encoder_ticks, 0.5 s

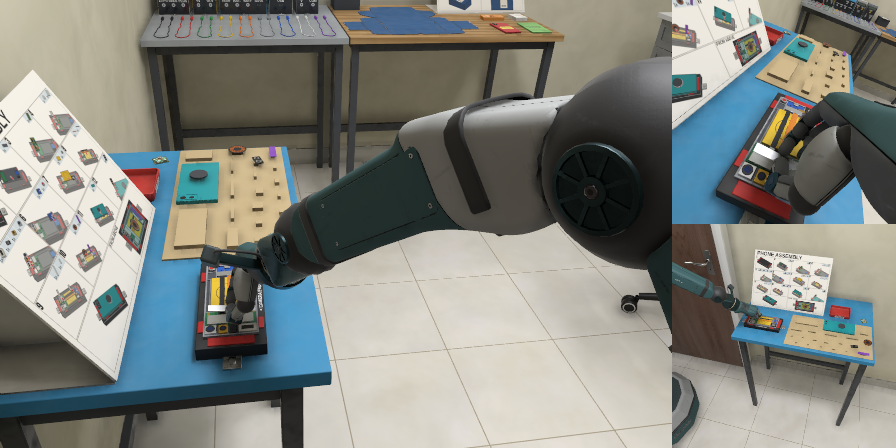R joints -43 55 76 7 37, 579 526 42, -11 39 -91, 97 25 -1, 0, tips 17 35 106, 19 54 108, 6 44 68. Torso joints 600. Base. Camera 16 322 542, 84 10 -53, 13 -99 3
1560,2670,2909,2126,2463,0,17,35,106,19,54,108,6,44,68,600,0,0,2048

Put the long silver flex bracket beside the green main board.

1565,2691,2871,2138,2461,0,18,36,105,19,52,107,6,44,68,600,0,0,2048
